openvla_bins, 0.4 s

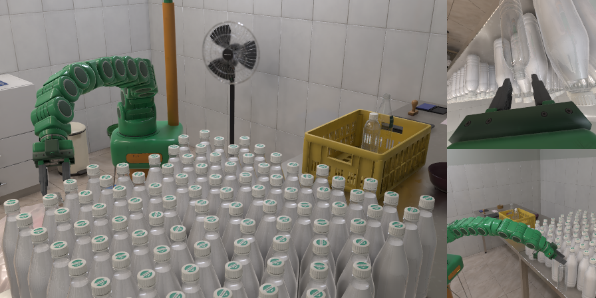R -411 97 1171, 19 87 -45, 97 -9 24, 42. Camera 1606, 0 -93 -38

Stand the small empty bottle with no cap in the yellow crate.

129 133 127 129 129 128 105
